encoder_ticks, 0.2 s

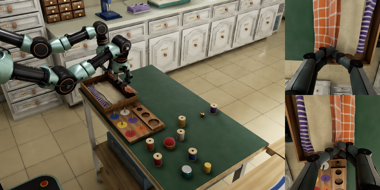R joints 48 -12 60 1 -106 9, 634 -98 107, 0 15 -99, 100 -1 0, 0, tips 0 8 141, 12 20 145, -12 21 145. L joints 52 -13 52 1 -102 10, 647 84 106, 0 -16 -99, -100 1 0, 0, tips 0 7 146, 12 -5 147, -12 -4 147. Torso joints 734. Base. Camera 100 -1151 827, 44 70 -56, 84 -55 -2
2589,1913,2726,2055,842,2155,0,0,8,141,12,20,145,-12,21,145,2636,1905,2636,2060,883,2157,0,0,7,146,12,-5,147,-12,-4,147,734,0,0,2048

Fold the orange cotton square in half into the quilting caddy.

2588,1913,2729,2055,840,2155,0,0,21,132,12,6,140,-12,9,141,2634,1905,2640,2059,882,2157,0,0,-20,131,12,15,136,-12,18,136,734,-5,0,2048
